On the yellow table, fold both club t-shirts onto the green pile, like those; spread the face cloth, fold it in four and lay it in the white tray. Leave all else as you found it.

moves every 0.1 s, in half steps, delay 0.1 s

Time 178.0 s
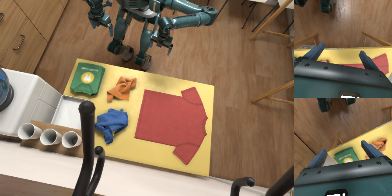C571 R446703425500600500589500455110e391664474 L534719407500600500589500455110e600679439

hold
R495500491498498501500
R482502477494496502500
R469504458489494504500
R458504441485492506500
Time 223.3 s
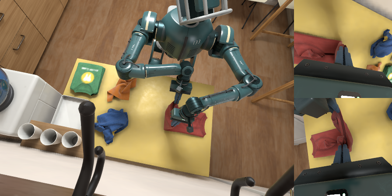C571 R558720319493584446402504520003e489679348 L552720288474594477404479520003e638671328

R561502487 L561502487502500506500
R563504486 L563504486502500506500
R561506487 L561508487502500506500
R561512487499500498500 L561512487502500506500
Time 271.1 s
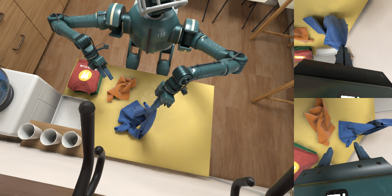C571 R460704349548575454560434455069e386689425 L519680301454577456504453412002e614657352

R519490493494490483503 L542422497484492502500e526480529
R519490495492488484500 L540422499482492503500e522478530
R519490495492488484504 L540422499482490505500e522484528
R521490492493488481500 L540422498482490505500e518486525
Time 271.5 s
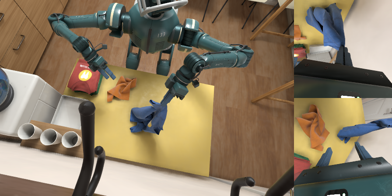C571 R464702348559567455556426463072e386690426 L527665301455571446510443418002e618653356

R521490492493488481504 L538422498480492503500e515486522
R519490493491488482500 L534420500480492503500e510484522
R519488495491490482503 L532418500482492505500e505482519
R521488494493490481500 L532416499484492504500e502482516
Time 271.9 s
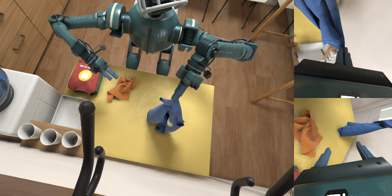C571 R469700346573554458546416473083e386693426 L537645301457560432517432429002e621649363

R521488494493488481504 L532418499484492504500e499480515
R521490492491486482500 L530418499482490503500e498480516
R519488495490486480503 L526418501480490503500e496480517
R516490496493490481500 L520432501484492504500
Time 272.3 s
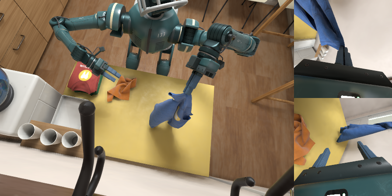C571 R473697344584540462536408483090e386696424 L543627301461549422524424440002e621645366

R512492498495492487500 L513452501488494502500
R507496497 L506476500
R502500499499498498500 L500492500
R500500500 L500500500498500501500
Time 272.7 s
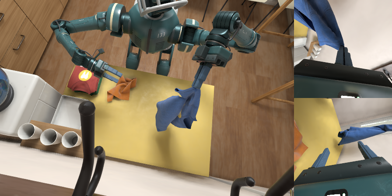C571 R476696344588532466529405487090e387698423 L546618301463543418527420446002e620643367

L500500500
hold
hold
hold
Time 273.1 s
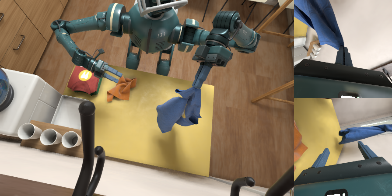C571 R476696344589531466529405487090e387698423 L546618301463542418527420446002e620644367

hold
hold
hold
hold
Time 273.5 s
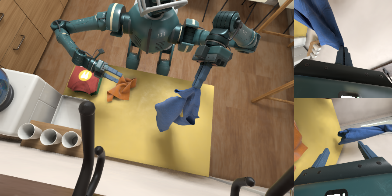C571 R476696344589531466529405487090e387698423 L546618301463543418527420446002e620644367

hold
hold
hold
hold
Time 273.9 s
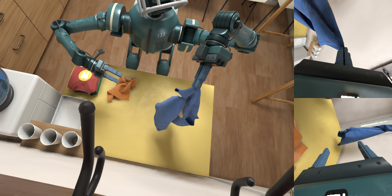C571 R476696344589531466529405487090e387698423 L546618301463543418527420446002e620644367

hold
hold
hold
hold
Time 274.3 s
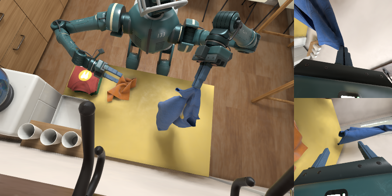C571 R476696344589531466529405487090e387698423 L546618301463543418527420446002e620644367

hold
hold
hold
hold
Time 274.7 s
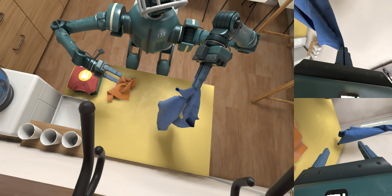C571 R476696344589531466529405487090e387698423 L546618301463543418527420446002e620644367

hold
hold
hold
hold
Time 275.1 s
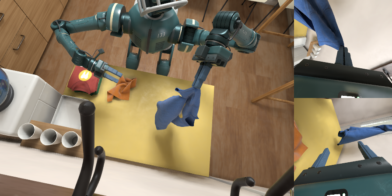C571 R476696344589531466529405487090e387698423 L546618301463543418527420446002e620644367

hold
hold
hold
hold
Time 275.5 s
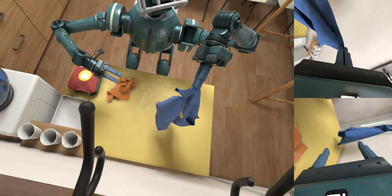C571 R476696344589531466529405487090e387698423 L546618301463543418527420446002e620644367

hold
hold
hold
hold
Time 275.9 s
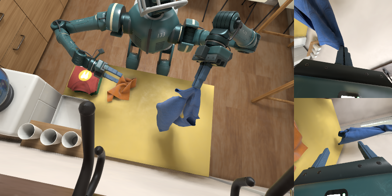C571 R476696344589531466529405487090e387698423 L546618301463543418527420446002e620644367

hold
hold
hold
hold
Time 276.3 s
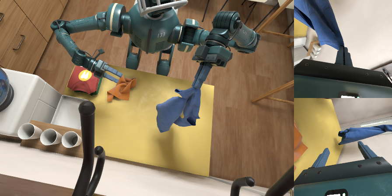C571 R476696344589531466529405487090e387698423 L546618301463543418527420446002e620644367

hold
hold
hold
hold
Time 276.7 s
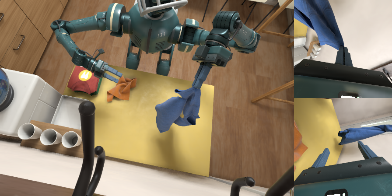C571 R476696344589531466529405487090e387698423 L546618301463543418527420446002e620644367

hold
hold
hold
hold
R506500498503504497500 L499500498500498500500
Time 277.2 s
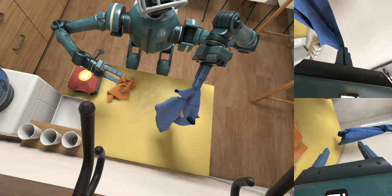C571 R476696344589531466529405487090e387698423 L546618301463543418527420446002e620644367

R509500495507506495497 L499502498500496500500
R514500492510508492500 L501502497500492500500
R518502491513512489500 L500502496500490500500
R518502491513512489500 L500502496500490500500
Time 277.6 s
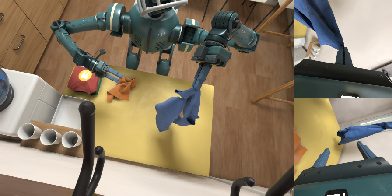C571 R478696342588529463523405480087e387698421 L546619300466543416529420447002e619642367

R518500491514512491496 L502502495498490501500
R520500490515512490500e499490492 L502504495498492501500
R520500490515512488500 L502504495500492500500
R518502491513512489500 L501502497500490500500
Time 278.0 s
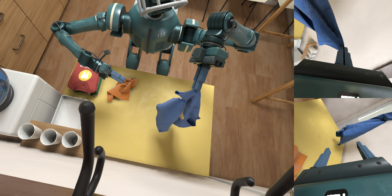C571 R482696341587527458515406469083e387697420 L546619299471542414532420450002e618642367

R518502491514512491497 L500502496500490500500
R518502491514512491500 L500502496500490500500
R518502491515512488500 L502504495500490500500
R518502491515512488500 L501502497500492500500
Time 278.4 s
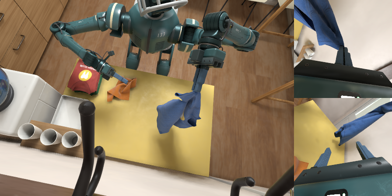C571 R486696339585525453504409459080e388696417 L546620298478543412536420452002e617640367

R520502490515512488496 L501502497500490500500
R520500490515512488500 L502504495500490500500
R518500491515512490500 L500504496498490501500
R518502491515512490500 L500502496498490501500
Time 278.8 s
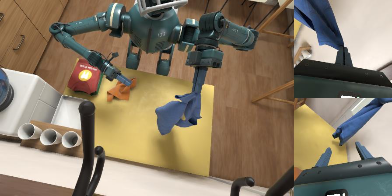C571 R490697336582523448491415449076e388693413 L547621298484543411539420454002e615639367

R518504491515514490496 L500502496500492500500
R518504491515514488500 L502504495500492500500
R518502491515512488500 L502504495500490500500
R517502489515512488500 L500502496500490500500e490490506
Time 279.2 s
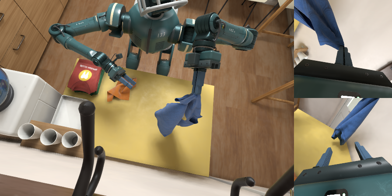C571 R494697334579523443479422441072e390692409 L547621297490542410542420458002e613638366

R517502489514512491497 L501502497500490500500
R518502491515512490500 L501502497500490500500
R518502491515512488500 L503502497500492500500
R515502490515512488500e514520475 L501502497500492500500
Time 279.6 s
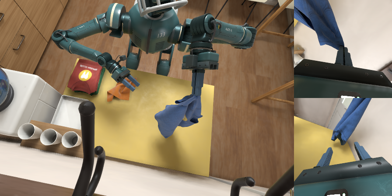C571 R498698332575523438468431435069e393697403 L547622296497543410545420461002e611636367

R517502489515512488496e517518472 L500504496500490500500
R518502491513514489500 L500504496500490500500
R518504491514514491500 L502504495500490500500
R518502491515512490500 L501502497498490501500
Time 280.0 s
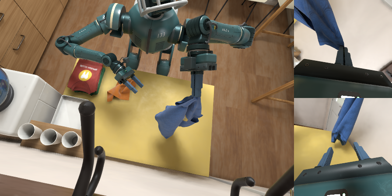C571 R502698330571523434456442432065e396702396 L547623295503543410548420464002e609635366

R518502491515512488497 L501502497498492501500
R516502492513512489500 L501502497500492500500
R516504492514512491500 L502504495500490500500
R517504489514512491500 L500504496500490500500
